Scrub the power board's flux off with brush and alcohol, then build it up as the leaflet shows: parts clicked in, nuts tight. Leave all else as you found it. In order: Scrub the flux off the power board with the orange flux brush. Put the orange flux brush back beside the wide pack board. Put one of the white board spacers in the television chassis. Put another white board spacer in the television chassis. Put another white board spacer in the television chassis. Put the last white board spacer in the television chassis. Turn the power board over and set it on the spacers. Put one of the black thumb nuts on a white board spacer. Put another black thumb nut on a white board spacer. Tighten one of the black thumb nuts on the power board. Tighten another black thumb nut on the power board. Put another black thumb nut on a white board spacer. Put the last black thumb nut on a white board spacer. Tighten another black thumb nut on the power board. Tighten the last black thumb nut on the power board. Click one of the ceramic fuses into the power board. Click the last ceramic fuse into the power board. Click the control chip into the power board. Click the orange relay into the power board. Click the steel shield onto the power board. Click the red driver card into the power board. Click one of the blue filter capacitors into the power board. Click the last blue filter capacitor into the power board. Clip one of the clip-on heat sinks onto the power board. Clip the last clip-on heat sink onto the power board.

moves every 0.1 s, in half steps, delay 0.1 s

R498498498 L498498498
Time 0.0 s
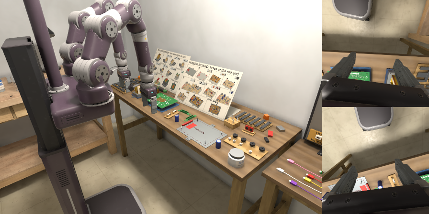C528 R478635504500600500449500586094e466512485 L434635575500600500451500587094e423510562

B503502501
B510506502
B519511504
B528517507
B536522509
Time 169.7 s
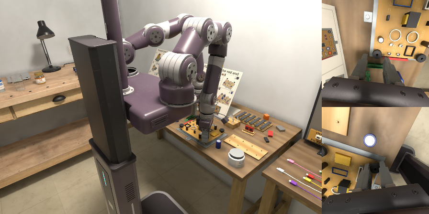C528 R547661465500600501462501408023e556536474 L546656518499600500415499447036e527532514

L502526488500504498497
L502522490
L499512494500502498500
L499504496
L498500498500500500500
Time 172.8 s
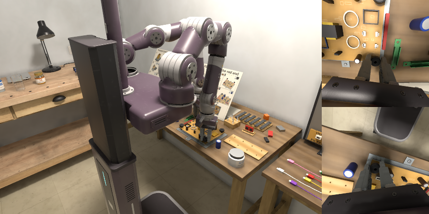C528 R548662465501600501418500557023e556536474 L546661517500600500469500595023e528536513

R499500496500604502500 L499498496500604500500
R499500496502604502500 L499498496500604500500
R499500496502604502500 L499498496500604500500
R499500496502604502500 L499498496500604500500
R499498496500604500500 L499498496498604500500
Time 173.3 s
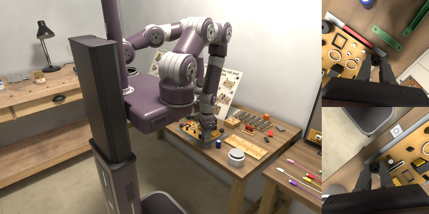C528 R548662464500600501503499600023e556536473 L546661517500600500562500579023e528536513

R499498496500602500500 L499498496498604500500
R498498498500604500500 L499498496500604500500
R498498498500604500500 L499498496500604500500
R498498498500602500500 L499498496500604500500
R498498498500602500500 L499498496500604500500
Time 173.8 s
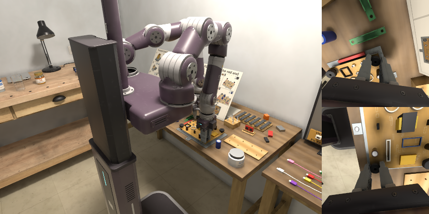C528 R548662464501600501584499553023e556536474 L546661517500600500600500493023e528537513

R498498498500602500500 L499498496500604500500
R498498498500604500500e508502503 L497498495500604500500e500504498
R500498498502596500500 L497498495500598500500
R500498498502558500500 L497498495500560500500
R500498498500520500500 L497498495500520502500
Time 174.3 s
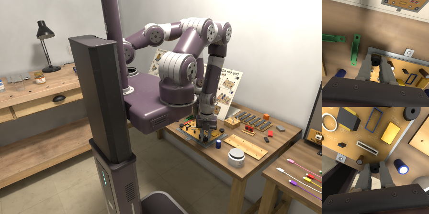C528 R547662464501600501594499466023e556536474 L546661517501600500555500416023e528536513

hold
hold
R498498498 L498498498500500500500
hold
hold
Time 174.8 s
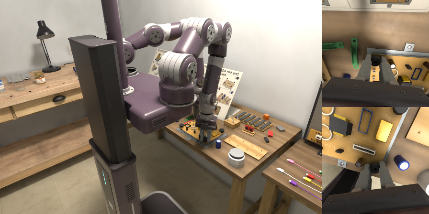C528 R547662464501600501592499462023e556536475 L546661517500600500552500414023e528537513

hold
hold
hold
hold
hold
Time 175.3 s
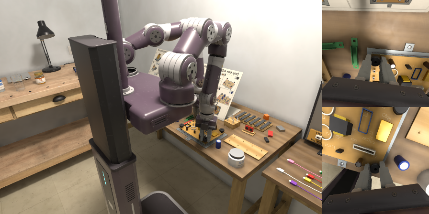C528 R547662464501600501593499462023e556536474 L546661517500600500552500414023e528537513

R498498498500500500510 L498498498500500500510
hold
hold
hold
hold
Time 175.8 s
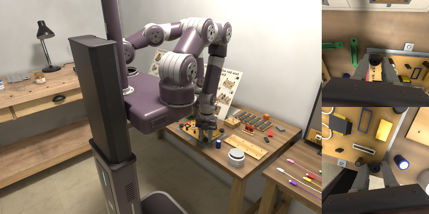C528 R547662464501600501593499462033e556536474 L546661516500600500552500414033e528537513

R500500502
R502500500 L498498498
R502500500500472500500 L499498496502474500500
R500498500500430500500 L498498498502432500500
R498498498500406500500 L498498500500406500500
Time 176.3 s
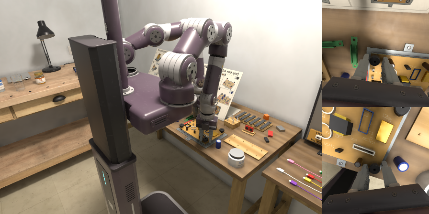C528 R548662464501600501597499478033e556536474 L546661516500600500564500423033e528537512

R498498498498400500500 L498498500500400498500
R498498500498398500500 L498500500500398498500
R496498499500400500500 L498500500500398500500
R498500500500398500500 L500498500500398500500
R498500500500398498500 L500496498500400500500
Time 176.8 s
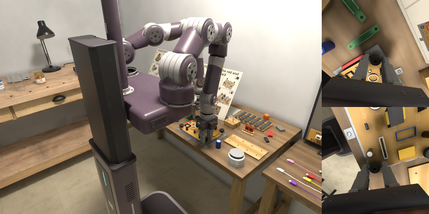C528 R548662464501600500567499574033e556536474 L546661516500600500598500518033e528537513

R498498500500398498500 L498498498500400500500
R498498498498398500500 L498498500500398500500
R498498498498398500500 L498498500500398500500
R498498500500400500500 L498500500500400500500
R498498500500400500500 L498500500500400500500
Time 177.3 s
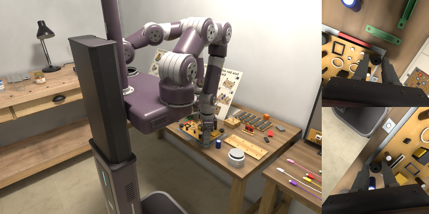C528 R548662464501600501486500599033e556536474 L546661516500600500549500587033e528537512

R500498500498398498500 L498498500500398500500
R500498500498398498500 L498498500500398500500
R498500500498398500500e505502507 L498498500500400500500e498502502
R498500500500398500500 L498498500500398498500
R498498500500400500500 L498498500502398500500
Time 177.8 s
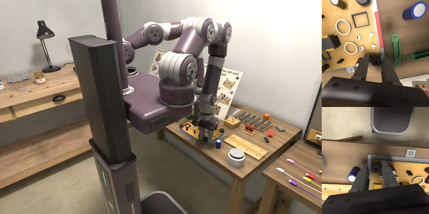C528 R548662464501600501410501544033e556537474 L546661516500600500456500590033e527537512

R498498500498400498500 L498498498500400500500
R498498500498398498500 L496498497500400498500
R498498500500398500500 L498498500500400500500
R498498500500398500500 L498498500500398500500
R498500500500400498500 L498498500500400500500
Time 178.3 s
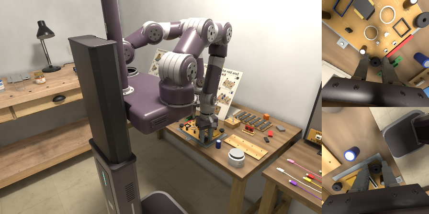C528 R548662464501600501413501450033e556536474 L546661516500600500401500514033e527537512

R498500500500400498500 L498498500500400498500
R498498500498400498500 L498500500500400498500
R500498500498398498500 L498498500500398500500
R498498500500426500500 L498498500500426500500
R498498498500466500500 L500498500500466500500
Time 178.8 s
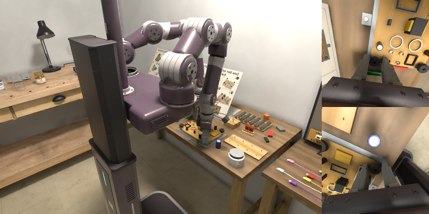C528 R548662465501600501489501401033e556536474 L546661516500600500430500429033e527537512

hold
hold
R498498500500502500467 L498498498500502498467
hold
R498498500500500500500
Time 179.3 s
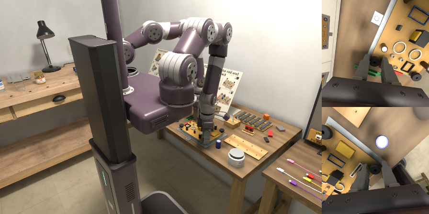C528 R548662464501600501496501400024e556536474 L547661516500600500436500423024e527537512

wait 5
R496498497
hold
hold
R494498497500544500500 L494498499502544500500
R494498497500586500500 L494498499502586500500
R496498499502600502500 L496498499500600500500
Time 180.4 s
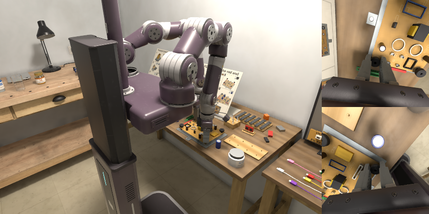C528 R548662464501600501465501406024e556536474 L547661516500600501415501448024e527537512

R496498499502602502500 L496498499500602500500
R496498499500602500500 L498498500500602500500
R496498501500600500500 L498498500500600500500
R498498502502602500500 L500498500500602500500
R498498502502602500500 L500498500502602500500
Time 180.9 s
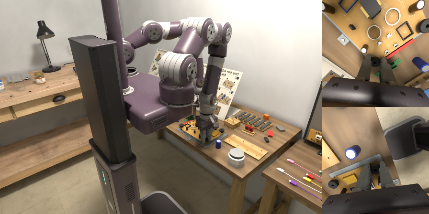C528 R548662464501600501403501476024e556536474 L546661516501600500409501541024e527537512

R498498502502602500500 L502498500502602500500
R500498502502602500500 L502498498500602500500
R500498502504600501500 L502498498500600500500
R502498502504600501500 L504498499500600500500
R502498502504602501500 L505498497500602500500
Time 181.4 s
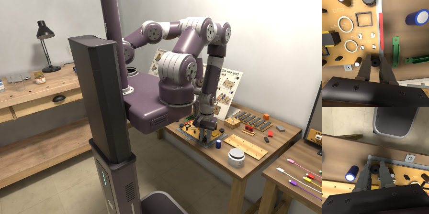C528 R547662464502600500426501567024e555537474 L546661516501600500482500598024e527537513

R502498500504602501500 L505498497500602498500
R502498500504602501500 L505498495500602498500
R504498501504602501500 L505498493500602498500
R504498499504600501500 L503498492500600498500
R504498499504602501500 L503498492500602498500
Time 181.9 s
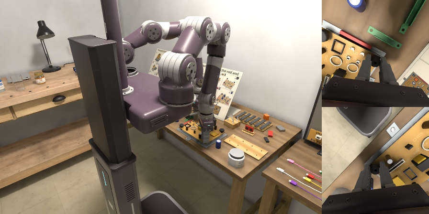C528 R547662465501600500513500599024e555536474 L546661517501600500571500570024e526537513

R505498497502602500500 L504498491500602498500
R505498497502602498500 L502498490500602498500
R503498496502602498500 L502498490500602500500
R503498494502602498500 L500498490500602500500
R503498494500600498500 L500498490498602500500
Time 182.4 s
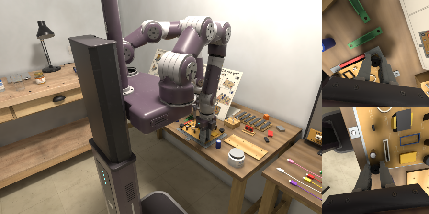C528 R547662465500600501589499545024e555536473 L546661517500600500598500480024e526537512

R501498494500602500500 L498498489498602500500
R501498494500602500500 L498498489498600500500
R501498494500594500500 L498498489498594502500
R499498494500558500500 L495498491500560502500
R499498494500520500500
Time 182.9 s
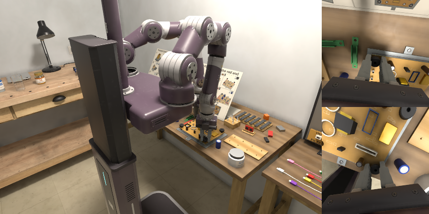C528 R548662465501600501593499464024e555536473 L547661517500600500551500414024e526537512

hold
hold
R498498498 L498498498500500500500
hold
hold
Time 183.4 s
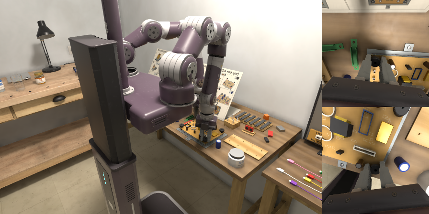C528 R548662465501600501593499463024e555536474 L547661517501600500550500413024e526537513

hold
R498498500500500500500 L498498500500500500500
hold
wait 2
R498498500500500500510 L498498500500500500510
L498498500500500500509
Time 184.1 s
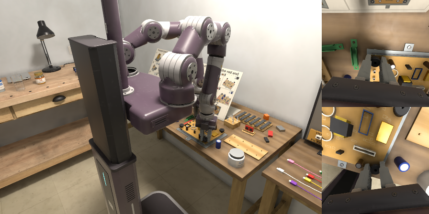C528 R548662465501600501593499463024e555536474 L547661517501600500550500413024e526537513

hold
hold
hold
R498498498500472500500 L499498496500470500500
R499498494500430500500 L495498493500428500500
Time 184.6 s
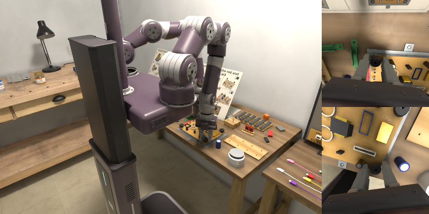C528 R548662465501600501596499471034e555536474 L547661517500600500557500418033e526537513

R499498494498406500500 L495498493500406500500
R498498498498400500500 L497498495498400500500
R498498500500400498500 L498498500498398500500
R498498500500398498500 L498498502500398500500
R498498500498398500500 L498498500500400500500
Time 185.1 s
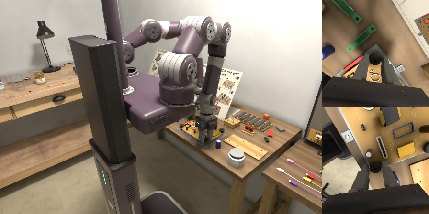C528 R548662464502600501580498560034e555536473 L546661516501600499600499498033e526537512

R500498500498398500500 L498498498500400500500
R500498500500398500500 L500498500500398500500
R498498500500400498500 L498498500500398500500
R498500500498400498500 L498498500500400500500
R498500500498398500500 L498500500500398500500
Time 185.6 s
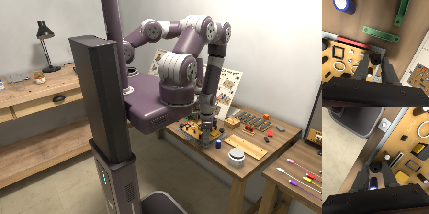C528 R548662464502600501496499600034e554536473 L546661516501600500558499582033e526537512

R498498500498400500500 L498500500498398500500
R498498500498398498500 L498498500498398500500
R498498500500398498500 L498498500500398500500
R498498498500398500500 L498498500500398500500
R498498498498400500500 L498498498500400500500
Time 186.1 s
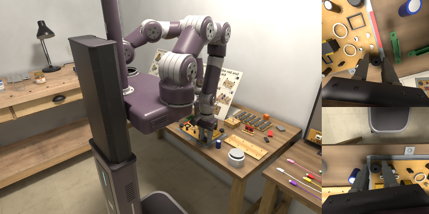C528 R548662464502600502415500552034e555536473 L546661516501600501465500594033e526537512

R498498500498400498500e503502507 L498498498500400500500e498500498
R498500500498398498500 L498498500500398500500
R498500500498400498500 L500498500500398500500
R498498500498400500500 L500498500500400500500
R498498500498398500500 L498498500500400498500
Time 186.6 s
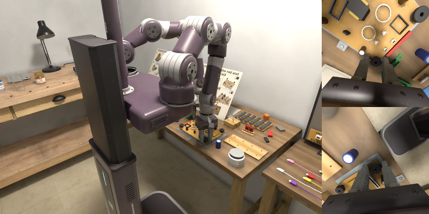C528 R548662464501600501409502459034e555536474 L546661516500600501403500524033e525537512

R498498500500400498500 L498498500500398498500
R498498500500400498500 L498498500500398500500
R498498498498398498500 L498498500500398500500
R498500498498398500500 L496500499500400500500
R498500500500426500500 L498500500500426498500
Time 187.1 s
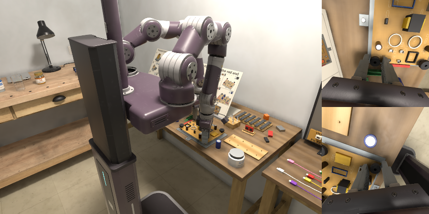C528 R548662464501600501489501401034e555536473 L546661516500600500430500428033e525538512

R500500500500468500500 L498500498500468498500
hold
R498498500 L498498500
R498498500500502498466 L498498500500500500467
hold
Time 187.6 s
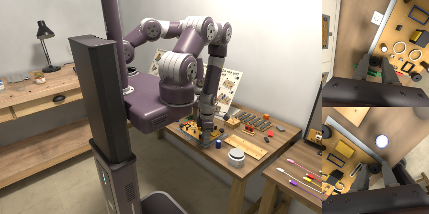C528 R548662465501600501496501400024e555536473 L547661516501600501436501423024e525538512

R496498497500500500500
hold
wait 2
R496498497500544500500 L496498497500544502500
R498498498502586502500 L496498499500588502500
R498498500502600502500 L496498499500600502500
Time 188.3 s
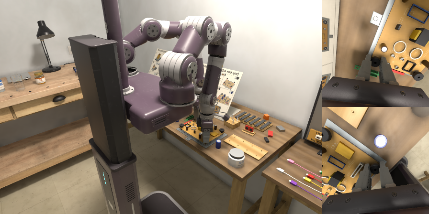C528 R548662464502600501474502403024e555536473 L547661516500600501420501439024e525538512

R498498500502602500500 L496498499500600502500
R498498500502602500500 L498498500500602502500
R498498500502602500500 L498498500500602502500
R498498500502602500500 L500498500500602502500
R498498500502602500500 L500498500500602502500
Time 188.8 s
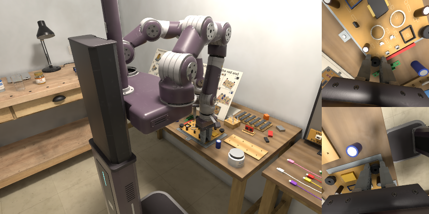C528 R548662464502600501405502467024e555536473 L546661516501600501405500531024e525538512

R500498500502600500500 L500498500502602502500
R500498500504602501500 L502498500502602500500
R500498500504602501500 L502498498502600500500
R500498500502602502500 L502498498502602500500
R502498500502602502500 L503498496500602500500
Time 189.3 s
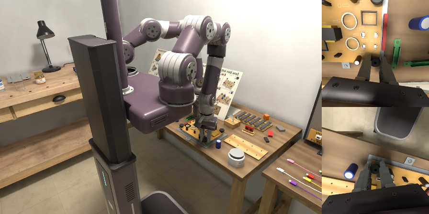C528 R547662464502600501420501560024e554536473 L546661516501600501472499596024e525537512

R502498500504600501500 L503498496500602500500
R502498500504602501500 L503498496502604500500
R502498500504602501500 L503498494502602500500
R502498498504602501500 L503498494500602500500
R502498498504602501500 L503498492500602500500
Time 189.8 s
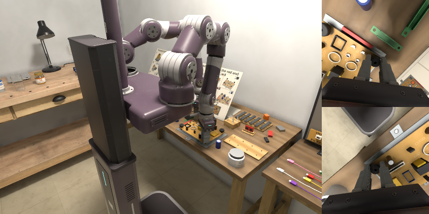C528 R547662465501600500503500600024e554536473 L546661517501600501564499577024e525537512

R502498498504602499500 L503498492500602500500
R502498498504600499500 L501498492500602500500
R503498496504602499500 L501498492498602500500
R503498496502602498500 L500498490498600500500
R501498496502602500500 L500498490500602502500
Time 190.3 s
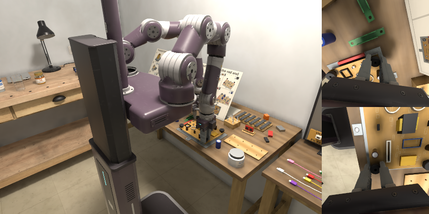C528 R547662465501600501589499545024e554536473 L546661517501600500598499482024e526537512

R501498496502602500500 L499498492500602502500
R501498496502602500500 L497498491498602502500
R501498496500594500500 L497498491498594502500
R499498496500558500500 L497498491500558502500
R499498496500520500500 L495498491500520500500
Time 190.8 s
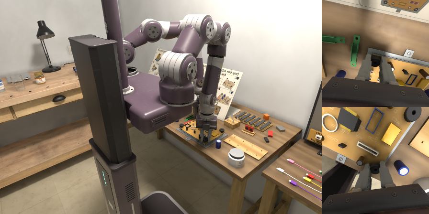C528 R548662465501600501594499466024e554536472 L547661517501600500554500416024e526538512

hold
hold
L498498498500500500500
hold
hold
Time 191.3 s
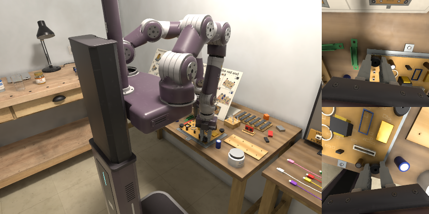C528 R548662465501600501593499463024e554536473 L547661517501600501551500414024e526538512

hold
L498498498500500500500
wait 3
R499498496500500500510 L498498498500500500510
R499498496500500500509
hold
L500498500
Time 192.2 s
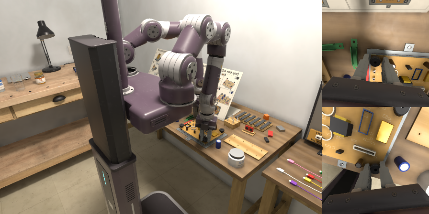C528 R548662465501600501593499463031e554536473 L547661517501600501550500414034e526538512

hold
hold
hold
R498498500500472500500 L496498497498470502500
R498498500500428498500 L495498493498426500500
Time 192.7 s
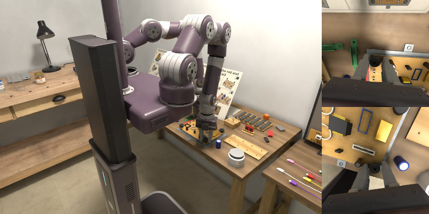C528 R548662464501600501596499471033e554536472 L547661517501600500558500419034e526538512

R498498500498402498500 L497498493498402500500
R498498500498394498500 L498498498498394500500
R500498500500394500500 L498498500500396498500
R500498500500394500500 L498498500500394498500
R498498500498394498500 L500498500498394500500
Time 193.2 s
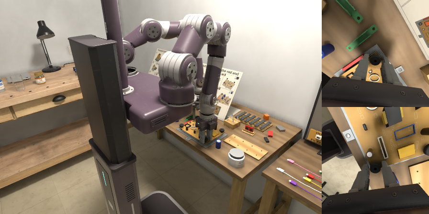C528 R548662464501600501571498571033e554536472 L546661516502600500599498513034e525537512

R498498500498394498500 L500498500498394500500
R498500500498394500500 L498498500500394500500
R498500500498394500500 L498498500500396500500
R498498498500394500500 L498498500498394498500
R498498498500394500500 L498498500498394498500
